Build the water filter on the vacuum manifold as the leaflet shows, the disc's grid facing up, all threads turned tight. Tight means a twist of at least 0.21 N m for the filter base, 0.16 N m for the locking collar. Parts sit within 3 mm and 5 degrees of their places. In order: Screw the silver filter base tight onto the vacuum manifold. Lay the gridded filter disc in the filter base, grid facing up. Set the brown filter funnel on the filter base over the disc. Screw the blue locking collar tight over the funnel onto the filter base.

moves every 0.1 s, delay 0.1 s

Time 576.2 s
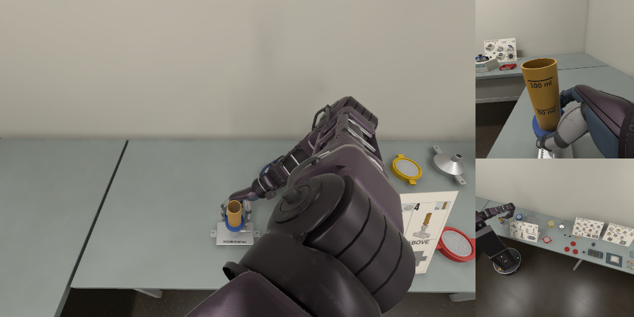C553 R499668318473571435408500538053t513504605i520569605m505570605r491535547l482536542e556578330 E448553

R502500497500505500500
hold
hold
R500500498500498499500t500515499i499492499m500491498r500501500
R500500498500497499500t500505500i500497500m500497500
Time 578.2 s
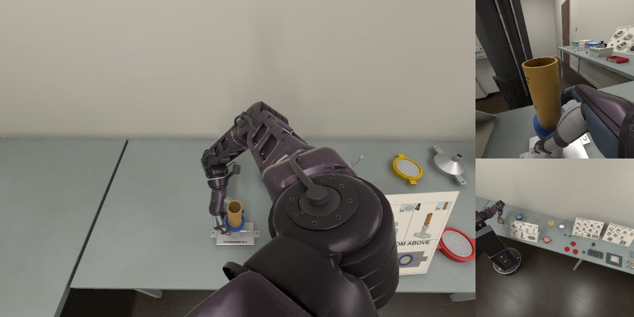C553 R499668317563570467454500411069t513499605i520581606m506581606r492534555l482532549e512585334 E448553

R499500491499446500500e457494488
R501500491499448500500e460493488
R502499492499453500500
R502499493499461500500
R502500495499469500500
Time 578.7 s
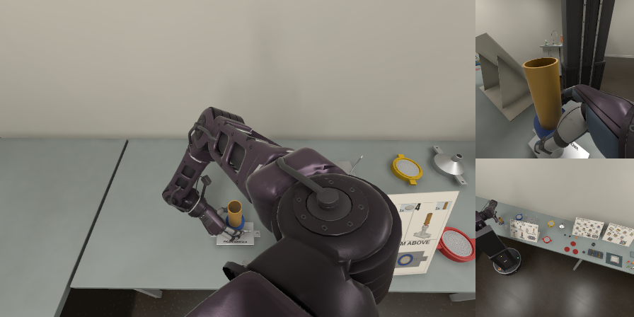C553 R499668316564570531544500410069t513499605i520581606m506581606r492534555l482532550e491582329 E448553

R503500496500478500500
R502500497500486500500
R500500497500493500500
R500499498
hold
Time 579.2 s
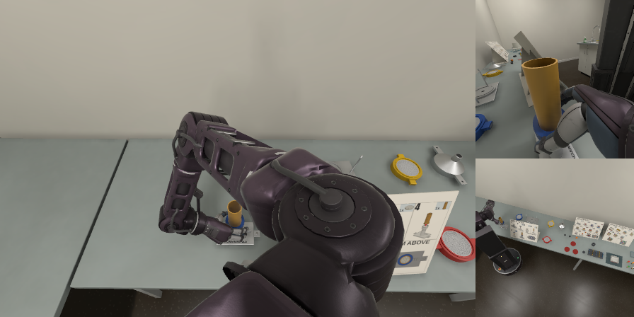C553 R499668316548570552574500432069t513499605i520581606m506581606r492534555l482532550e484582326 E448553

hold
hold
Rt500503500i500496500m500496500
hold
Ri500496500m500496500
Rt499502500i500496500m500495500
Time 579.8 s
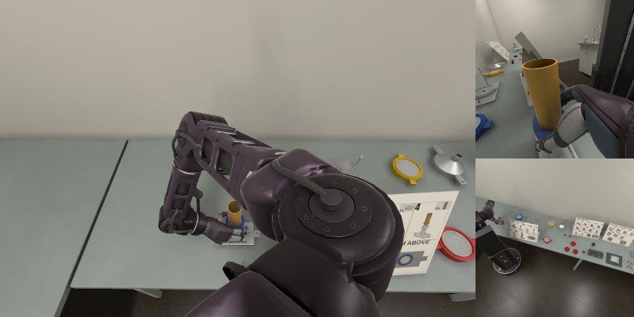C553 R499668316548570552574499432063t513501605i520577606m506577606r492534555l482532550e484581326 E448553

Rt499502500i500496500m500495500
Rt500503500i500496500m500495500
Rt500498500i500496500m500495500
Ri500496500m500495500
Ri500496500m500499500
Rt500498500i500495500
Rt500502500i500499500m500497499
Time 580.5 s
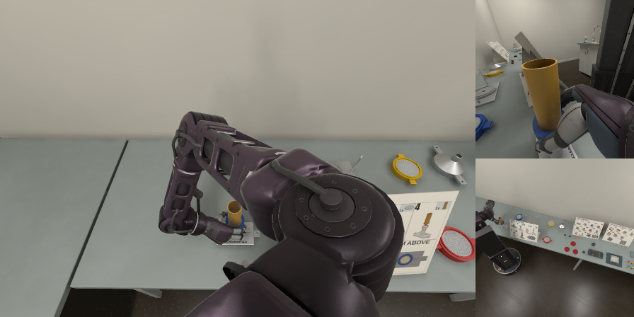C553 R499668316548570552574499432057t513500605i520570606m505570606r492534555l482532550e484582326 E448553

Rt500511500i499495499m500493498r500500498l500501499
Rt501520500i499491499m500489498l501500498
R499500499t501520500i499490499m500489498r500500497
R499500499500503500500t501520499i499489499m499487498l501501498
R498500499500508500500r500500498l501500498
R498500500500516500500i499489499r500500498l500500498
R497500501500524500500r500500498l500500498
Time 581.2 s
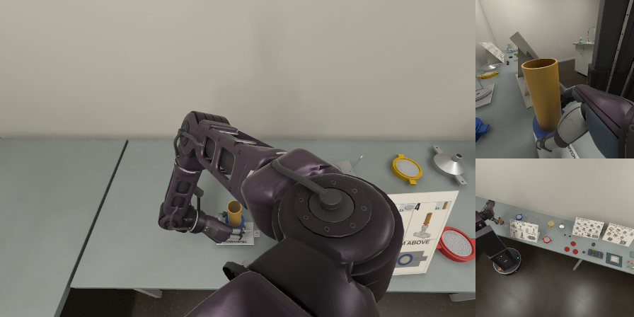C553 R499668316552570548568499427053t513503605i520568605m505569605r492534552l483533546e485582326 E448553

R497500502500533500500
R496500503500542500500t500520499m500488497r500500498l500501498
R497500504500548500500
R498500505501551500500
R499500506501553500500r500501499l500501499
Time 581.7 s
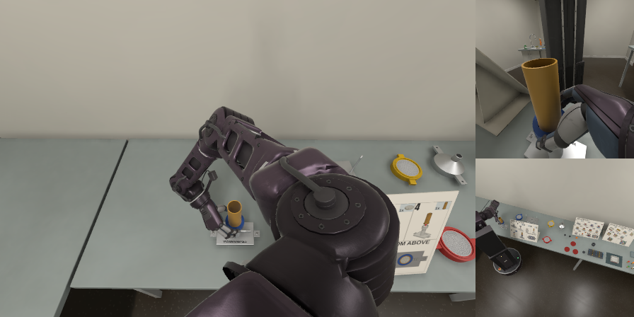C553 R498668316571570502504499400053t513503605i520568605m505568605r492533549l482534544e497584331 E448553

R500500506501554500500
R502500505500553500500
R503500505500553500500
R504500504500554500500r500501499e557491503
R505500503500553500500
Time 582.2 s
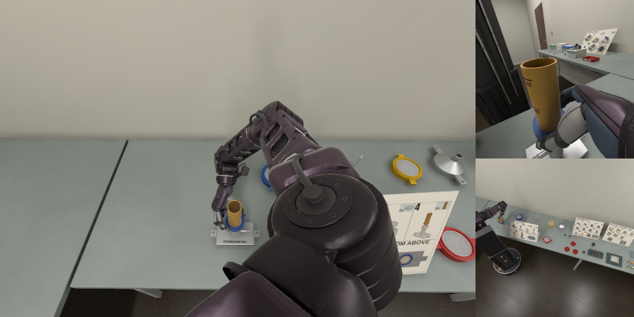C553 R498668317542570442420499441053t513503605i521568605m505569605r492534548l482535543e522585335 E448553

R506500502500552500500
R506500501500549500500
R506500500500544499500
R505500499500537499500
R505500499500527499500
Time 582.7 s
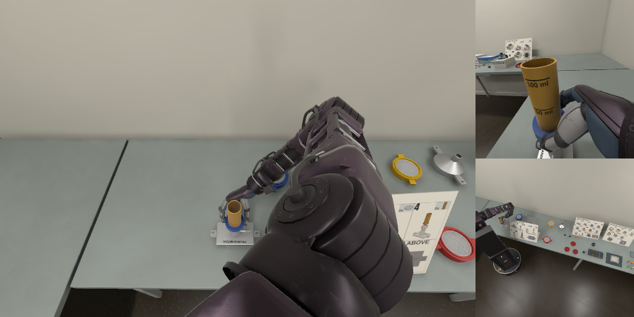C553 R498668318483570431403499524053t513503605i521568605m505569605r492535548l482535543e550580332 E448553

R504500499500518499500
R503500498500511500500
hold
hold
hold
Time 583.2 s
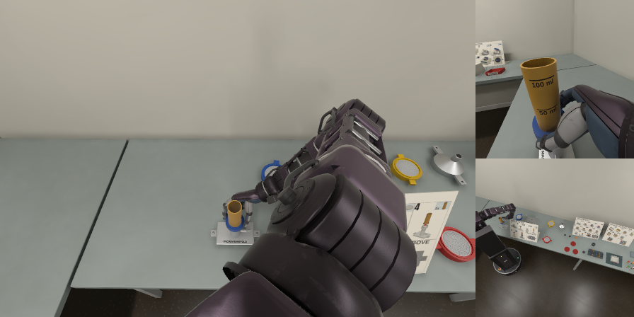C553 R499668318466570437412499547053t513503605i521568606m506569605r492535548l482535543e558578329 E448553

R501500498500498499500t500510500i499494500m500494499
R501500499500497499500t499500500i500501500m500500501
R501500499500497500500t500498500i500502500m500502500
R500500498500496500500t499496500i500504500m500504500
R499500497500492500500t499493500i500510500m500511499r500500501l500500501
R498500497500487500500t500495500i499511499m500511499r500500503l500499503
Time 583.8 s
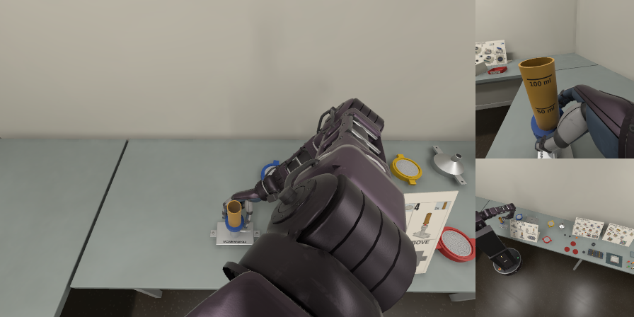C553 R499668319469570436410500544059t513501605i521572606m506572606r492535548l482535543e557578329 E448553

R496500497500480500500t500501499i499507499m499506499r500499503
R495499497500472500500i499501500r500499506l500499504
R494499498500462500500m500499500r500499504
R494500498500455499500r500500504l500500502
R494500498500451499500t500499500l501499502e443510510
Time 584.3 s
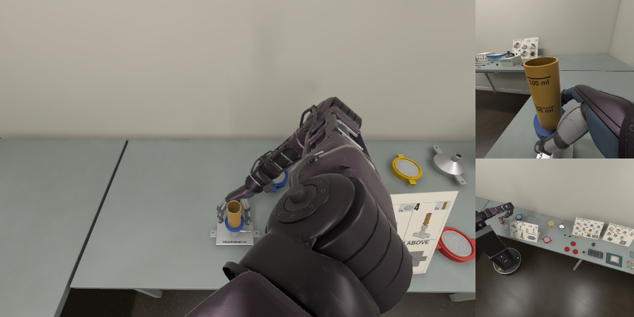C553 R498668318497570429400499502069t513499604i520581605m505581605r492534553l482534548e546580333 E448553

R494500496500448499500l501499502
R494499495500446500500l500500501
R495499494500447500500l500500501
R497499493500446500500
R498499492500446500500
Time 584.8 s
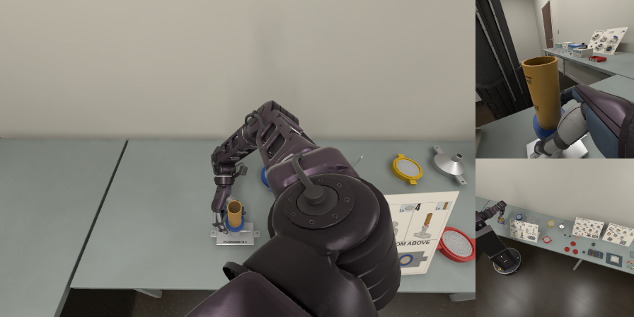C553 R498668317555570456438500422069t513498604i520580606m506580605r492534555l482533550e517585335 E448553

R499499491500446500500
R500500491500446500500
R501500491499449500500e461494488
R501499492499452500500
R502499494499460500500
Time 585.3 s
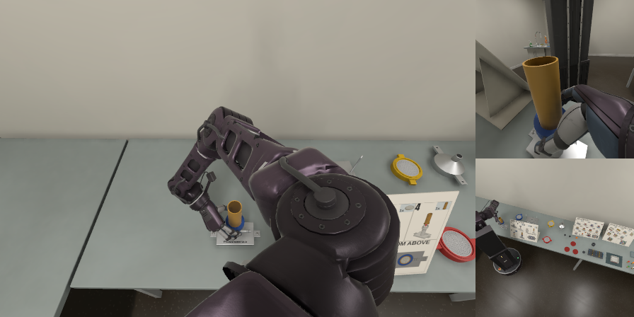C553 R499668316568570520528500404069t513498604i520580606m506580605r492534555l482533550e494583330 E448553

R503500495499469500500
R503500496500479500500
R501500497500486500500
R500500498500493500500
R500499498
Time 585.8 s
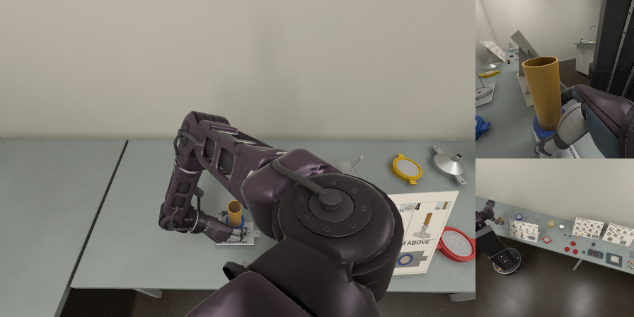C553 R499668316549571551572500431069t513498604i520580606m506580605r492534555l482533550e485582326 E448553

R500499498500500500500
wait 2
Rt500506500i500496499m500495500
hold
Rt500506500i500496500m500495500
Rt500502500i500494500m500495500
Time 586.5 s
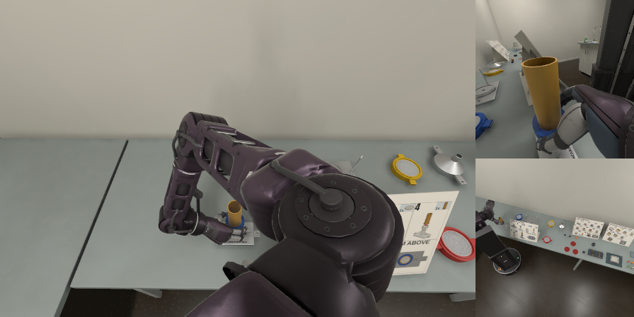C553 R499668316548571552574500432061t513503604i520576605m506576605r492534555l482533550e484582326 E448553

Rt499500500i500493500m500495500
Rm500495500
Ri500499500m500495500
Rt500507500i500498500m500499500
Rt501516500i500494500m500496499r500500498l500500498
Rt502523499i499490500m500492499
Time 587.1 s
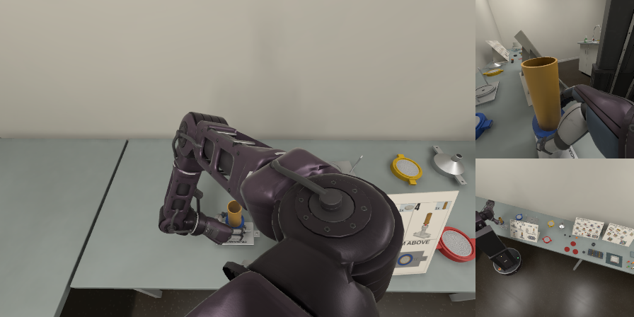C553 R499668316548571552574500432056t512502604i520571605m505571605r492534555l482533550e484582326 E448553

R500500499500503500500t502523498i499489499m500490498r500500497l501500498
R500500499500508500500t502523497i499488499m499489498l501501498
R499500500500516500500r500500498
R499500501500525500500r500500498l500500498
R498500502500534500500r500500498l500500498
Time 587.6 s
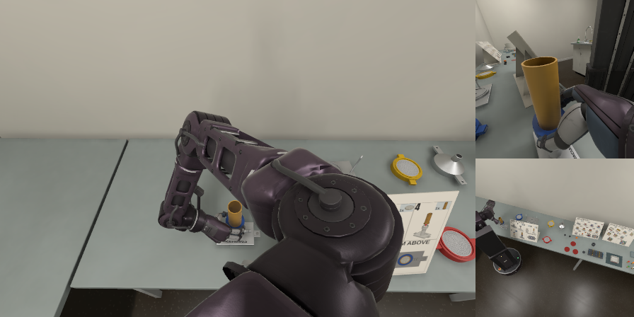C553 R499668316554571546565500424053t513505604i520570605m505570605r492534552l483534547e487582327 E448553

R498500503500542500500
R499500504501548500500r500500498l500500498
R500500504501551500500
R501500504500552500500m500490498r499500498l500501498
R502500504500553500500
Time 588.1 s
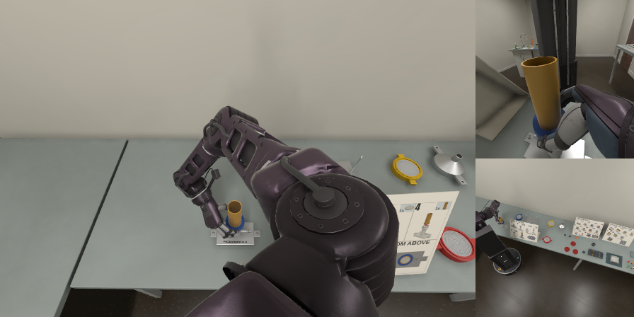C553 R498668316571571496494500400053t512505604i520570605m505570605r492534549l482533544e501585332 E448553

R503500504501554500500
R504500503501554500500r500501499l500501499
R505500502500553500500
R506500502500553500500e559489498
R506500500500552500500e556488495
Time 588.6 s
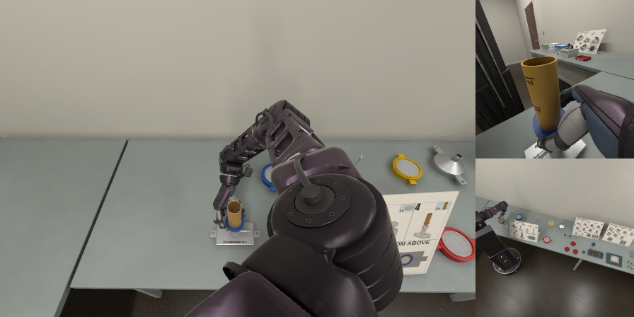C553 R498668317536571439414500449053t512505604i520570605m505570605r492535547l482535543e528584335 E448553

R506500499500551500500
R506500498500544500500t502523498r500501499
R505500498501537500500
R503500498500528499500
R502500497500519499500
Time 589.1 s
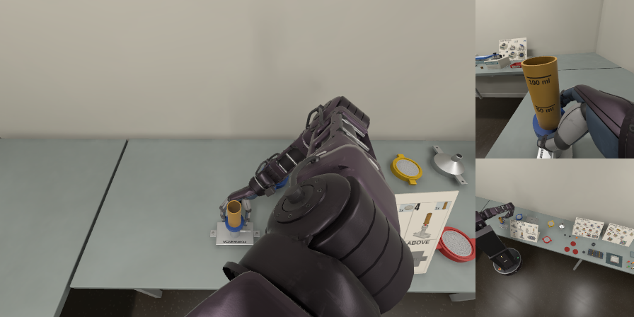C553 R499668318479571432404499529053t513505604i520570605m505571605r492536547l482535542e553579331 E448553

R502500498500511500500
R501500498
hold
hold
R500500498500499499500t500511500i499494500m500494500
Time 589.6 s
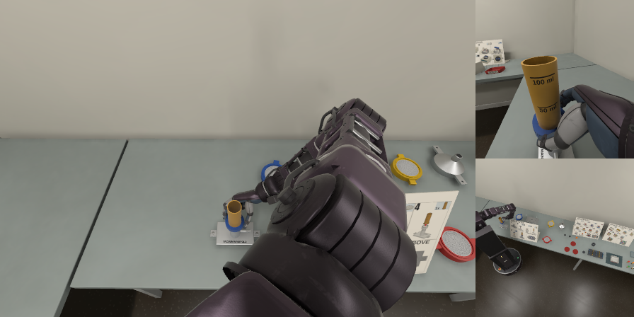C553 R499668318467571438411500546053t513505605i520571605m505571605r492536547l482535542e558578329 E448553

R500500498500498499500t499500500i500499500m500499500
R500500498500497500500t500498500i500502500m500502500
R499500498500496500500t500496500i500504500m500504500
R499500498499493500500t500492500i500509500m500508500r500500501l500499501
R498499498499488500500t500495500m500508500r500499503l500498504
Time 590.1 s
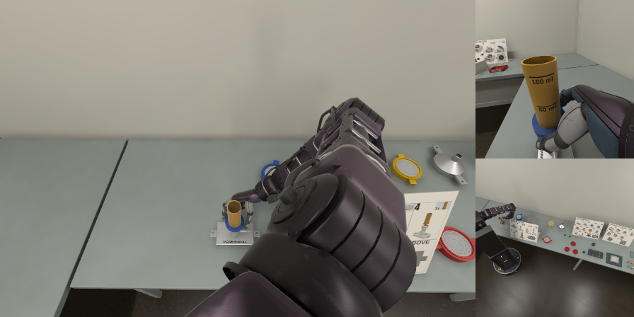C553 R499668318470571436409500542060t513502605i521574605m505574605r492536547l482535542e557578329 E448553

R496499498500479500500i499505500m500505500r500498506l500499503
R494500498500471500500i499501500r500499504l501498503
R494500499500462500500l501499504
R494500499500454500500i500499500r500500502
R494500498500449499500
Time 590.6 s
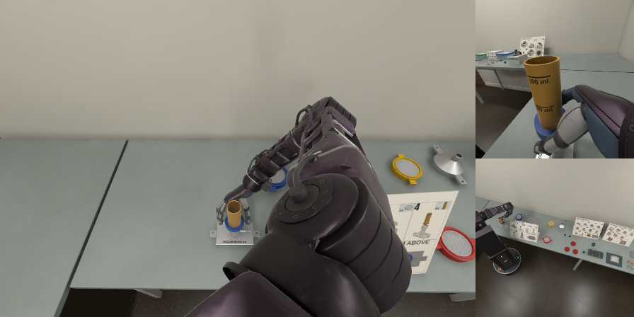C553 R498668317504571429400499493070t513498605i520581605m505581605r492534552l482532548e546580333 E448553

R494499497500448499500r500500502
R494499496500449499500r500500502l500500501e440507500
R495499494500452500500e444504498
R496499494500459500500
R498499495500467500500r500500501
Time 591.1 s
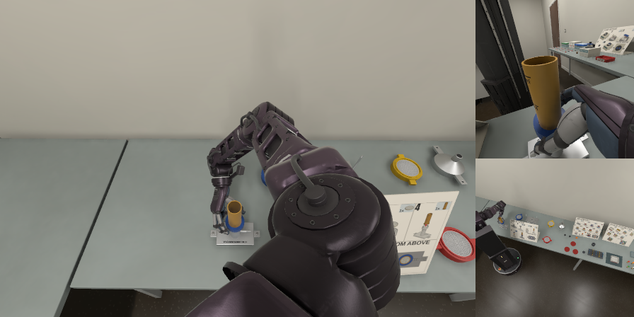C553 R498668317558571459442500418070t513498605i520580605m505581605r492534555l482532550e518585335 E448553

R499499496500476500500
R500500496500485500500
R500500497500493500500
hold
hold
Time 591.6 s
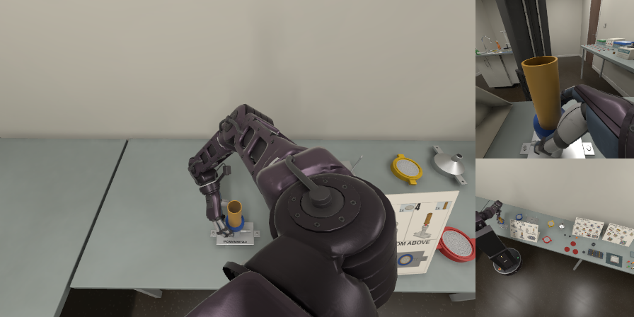C553 R498668317568570479470500404070t513498605i520580605m505581605r492534556l482532550e507585333 E448553

Rt500505500i500496500m500495500
hold
Ri500496500m500495500
Rt499504500i500496500m500495500
Rt499504500i500496500m500495500
Rt500504500i500496500m500495500
